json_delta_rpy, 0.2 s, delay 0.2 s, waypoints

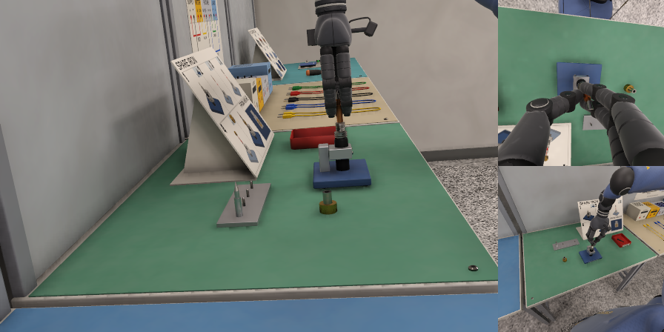R 537 -29 147, -4 12 -99, -18 98 12, 0, tips 0 -7 176, 15 7 178, -15 9 178. Base. Camera 353 1046 337, 33 -91 -26, -95 -31 -11

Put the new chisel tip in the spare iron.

{"arm": {"position": {"x": 0.1, "y": 0.3, "z": -1.3}, "rotation": {"roll": 0.0, "pitch": -0.6, "yaw": 0.0}, "thumb": {"thumb_x": 0.0, "thumb_y": 1.2, "thumb_z": -0.5}, "index": {"index_x": 0.0, "index_y": 0.1, "index_z": 0.3}, "middle": {"middle_x": 0.0, "middle_y": -1.2, "middle_z": -0.3}}, "base": {"forward": 0.1, "left": 0.4, "turn_left": 0.0}}
